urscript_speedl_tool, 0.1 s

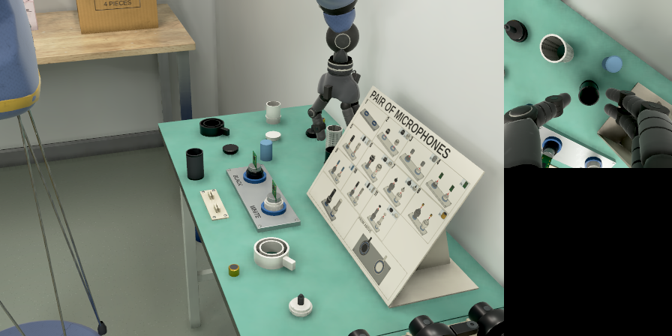R 206 686 1406, -1 100 0, 71 1 -70, 59, tips 0 -42 177, 15 40 178, -15 41 178. Base. Camera 1576, 0 48 88, 100 0 0

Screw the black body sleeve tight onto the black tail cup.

speedl(in_tool([-0.004, -0.002, 0.056, 0.00, 0.00, 0.00]), a=5)
rq_move(158)
set_thumb([0.000, 0.023, -0.001])
set_index([0.000, -0.027, 0.000])
set_middle([0.000, -0.027, -0.003])
set_base([0.000, 0.000, 0.00])
